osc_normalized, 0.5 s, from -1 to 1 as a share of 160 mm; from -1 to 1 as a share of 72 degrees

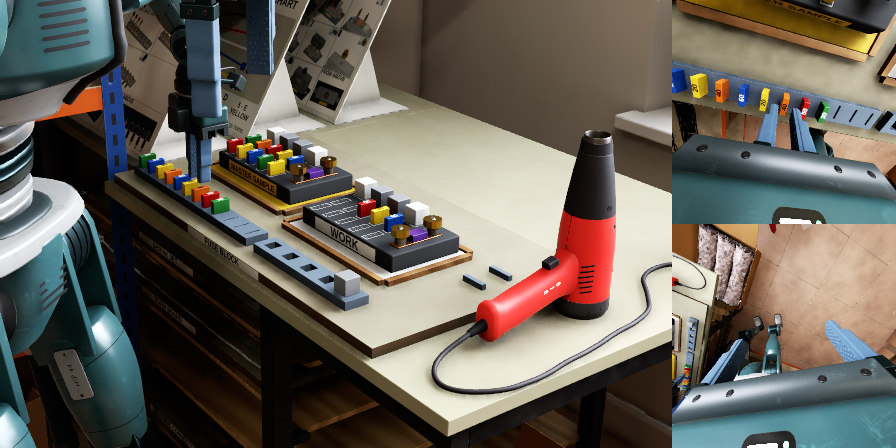R 405 -299 1249, 0 0 -100, 0 -100 0, 110. L 57 462 858, -1 -1 -100, 78 -63 0, 18. Base. Camera 701 -1093 1491, -24 89 -40, 96 26 1

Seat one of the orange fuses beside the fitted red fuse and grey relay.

[0.000, 0.000, 0.000, 0.000, 0.000, 0.000, -1.00, 0.000, 0.000, -0.047, 0.000, 0.000, 0.000, 0.68, 0.000, 0.000, 0.000]
